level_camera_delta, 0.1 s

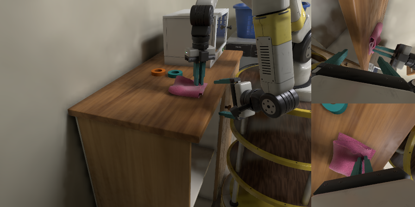R 159 365 911, -1 100 0, 97 2 26, 10. L 224 387 798, -36 34 87, -13 -94 31, 110. Camera 1306, -2 45 89, 100 5 0

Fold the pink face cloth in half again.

R499501500500500500495 L500500500
